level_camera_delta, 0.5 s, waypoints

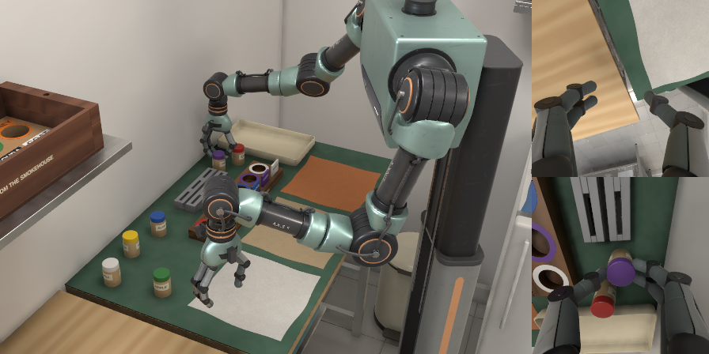R -133 1039 1766, 0 100 0, -91 0 42, 33, tips 0 -26 145, 12 24 147, -12 24 147. L -75 927 1006, 0 100 0, 77 0 63, 66, tips 0 42 146, 12 -41 146, -12 -41 146. Base. Camera 1106, 1 54 84, 100 -2 0

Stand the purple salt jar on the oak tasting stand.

R500490500500500500484t500512497i500492498m500493498 L500500500500500500501t500501500i500500500m500500500
